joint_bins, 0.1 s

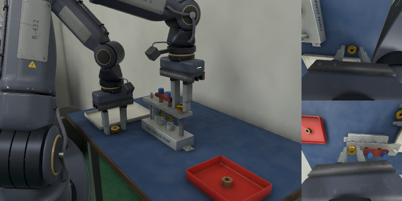R joints -72 42 -67 94 20 72 163, 428 -64 119, 0 0 -100, -35 94 0, 27. L joints -63 19 -34 131 -10 44 -40, 283 91 15, 0 0 -100, -98 -22 0, 44. Torso joints 380. Base. Camera 130 -674 367, 31 89 -33, 94 -34 -3

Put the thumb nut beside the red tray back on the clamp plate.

128 128 128 128 128 128 128 97 128 128 128 128 128 128 128 103 128 128 128 128
